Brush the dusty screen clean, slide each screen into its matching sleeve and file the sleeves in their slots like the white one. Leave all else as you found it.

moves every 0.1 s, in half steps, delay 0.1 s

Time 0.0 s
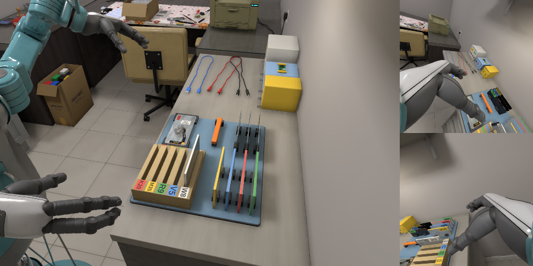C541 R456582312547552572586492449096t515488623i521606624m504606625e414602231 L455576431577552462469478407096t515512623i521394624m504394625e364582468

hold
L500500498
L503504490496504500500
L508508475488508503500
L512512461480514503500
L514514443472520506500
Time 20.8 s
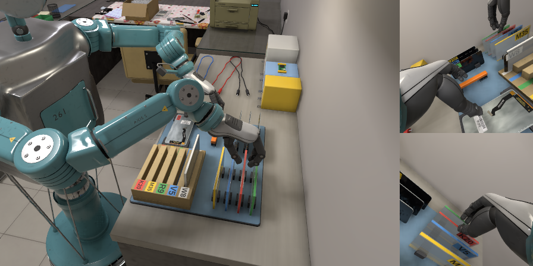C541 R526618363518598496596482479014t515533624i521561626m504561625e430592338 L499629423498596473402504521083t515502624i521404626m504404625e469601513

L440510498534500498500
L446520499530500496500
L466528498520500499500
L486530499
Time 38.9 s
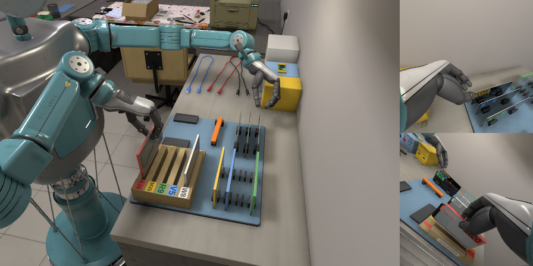C541 R467612381518598501597482485001t517541623i523557624m505556624e414590316 L550622428479571432403495525014t515468624i521439625m504439625e473598502

R502506500498496504500
R502508500498496504500
R500510500
R500510500
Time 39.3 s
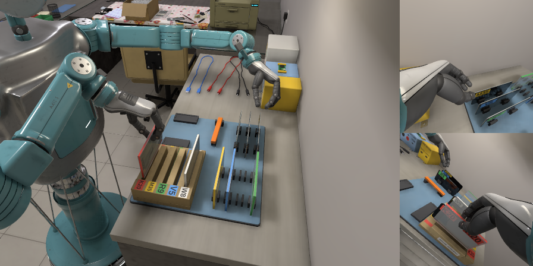C541 R468614381516599500598484488001t517541623i523557624m505556624e414590316 L550622428479571432403495525014t515468624i521439625m504439625e473598502

R500510500
R500510500
R500510500
R500510500
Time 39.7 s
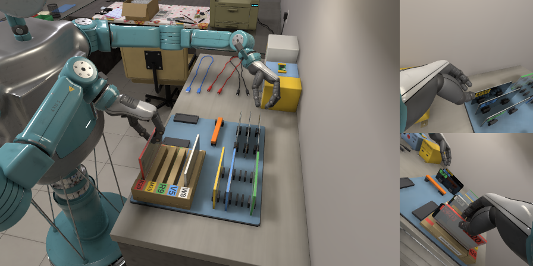C541 R468616381516599500598485488001t517541623i523557624m505556624e414591316 L550622428479571432403495525014t515468624i521439625m504439625e473598502

R500510500
R500510500
R500508500
R500508500
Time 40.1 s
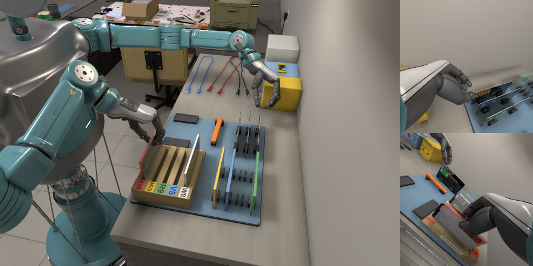C541 R468618381516599500598485488001t517541623i523557624m505556624e414593316 L550622428479571432403495525014t515468624i521439625m504439625e473598502

R500510500
R500510500
R500510500
R500510500
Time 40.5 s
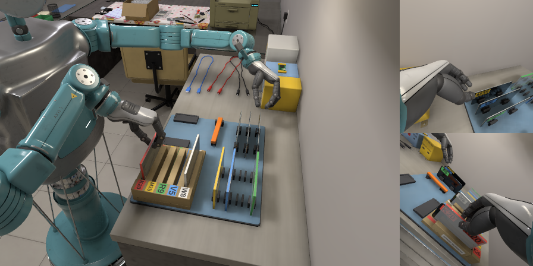C541 R468621381516599500598485488001t517541623i523557624m505556624e413594316 L550622428479571432403495525014t515468624i521439625m504439625e473598502

R500508500
R500504500
R500504500
hold
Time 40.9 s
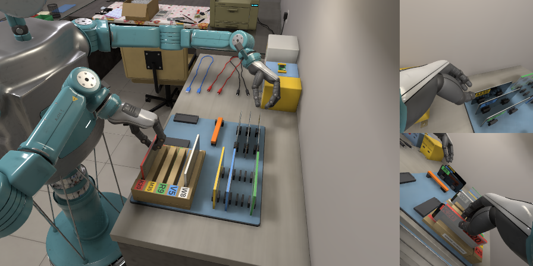C541 R468622381516599500598484488001t517541623i523557624m505556624e413595316 L550622428479571432403495525014t515468624i521439625m504439625e473598502

R500502500
hold
hold
Rt498494500i500504500m501505500
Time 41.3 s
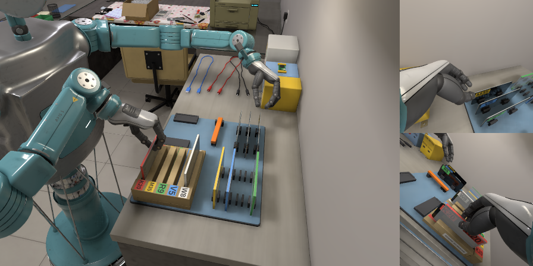C541 R468622381516599500598484488001t517541623i523558624m505556624e413595316 L549622428479571432403495525014t515468624i521439625m504439625e473598502

Rt498495499
Rt499495499i499504500
Rt499495500i500504500m500505500
Rt499496502i499502501m499503501
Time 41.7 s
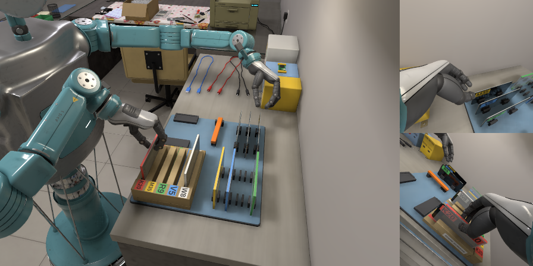C541 R468622381516599500598484488010t516536622i523561624m506561624e413595316 L550622428479571432403495525014t515468624i521439625m504439625e473598502

Rt498498502i499500501m498501501
Rt499499502
Rm499499501
hold
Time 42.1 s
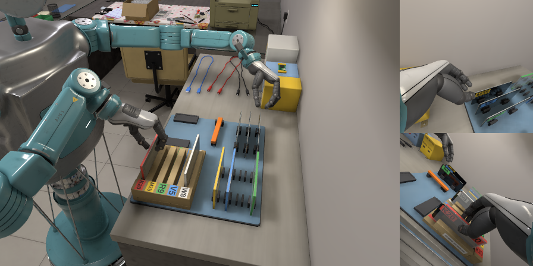C541 R468622381516599500598484488015t514532624i521562625m504563625e413595316 L550622428479571432403495525014t515468624i521439625m504439625e473598502

hold
hold
R500486500t501500500i500499500m500499500
R500470500
R506452498
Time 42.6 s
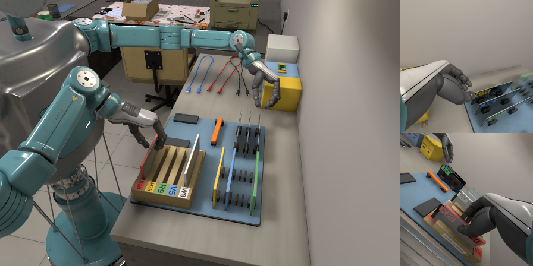C541 R468620381516599500598484488015t515532624i521562625m504562625e414594316 L550622428479571432403495525014t515468624i521439625m504439625e473598502

R520442495
R551460485500504500500e508474507
R583486475498506498500e511488509
R600502470498506498500e515500515
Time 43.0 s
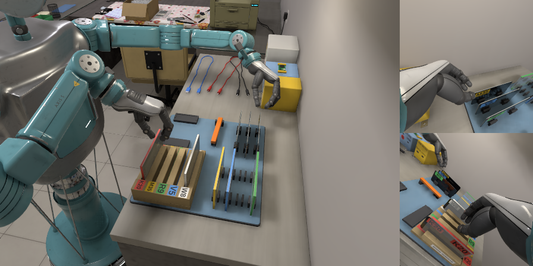C541 R475612379516599499598485486014t515532624i521561625m504562625e415589317 L549622428479571432403495525014t515468624i521439625m504439625e473598502

R602504470500506498500e519504521
R602504470500506498500e524502527
R602506470498506496500e526502530
R598512470498506496500e528502534
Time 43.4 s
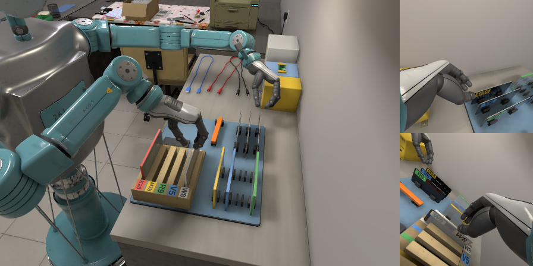C541 R496612372516599498597484482014t515532624i521561625m504562625e419589321 L549622428479571432403495525014t515468624i521439625m504439625e473598502

R589518474498506496500e526504534
R557526482
R526530492
R508524498
